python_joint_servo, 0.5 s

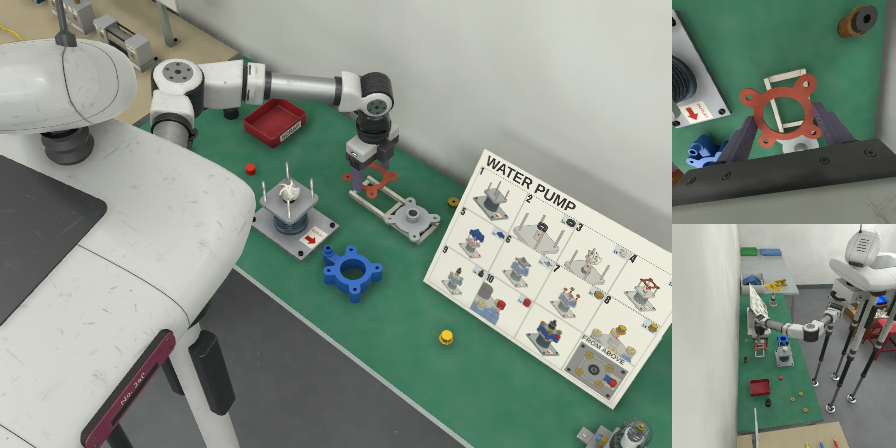R joints -37 93 99 96 88 81 46, 763 -98 81, 0 1 -100, 96 -26 0, 75. Torso joints 669. Base. Camera -206 -543 1250, 55 30 -78, 47 -88 -1
arm.servo_j([-0.638, 1.627, 1.735, 1.675, 1.537, 1.408, 0.809])
arm.gripper.move(0.075)
torso.move(0.669)
base.move(0.000, 0.000, 0.000)

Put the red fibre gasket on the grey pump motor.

arm.servo_j([-0.925, 1.759, 1.564, 1.976, 1.392, 1.516, 0.766])
arm.gripper.move(0.069)
